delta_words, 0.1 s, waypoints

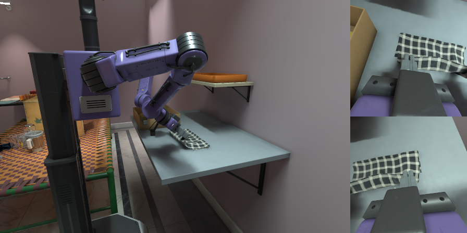R 44 321 854, 69 67 26, 36 0 -93, 2. L -28 322 1042, 69 68 26, 36 -1 -93, 2. Base. Camera 1191, 0 26 97, 100 1 0

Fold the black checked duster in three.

R left 1 down 1 near 1 tipleft 1 close 2 L left 1 tipleft 1 close 2 B500500500
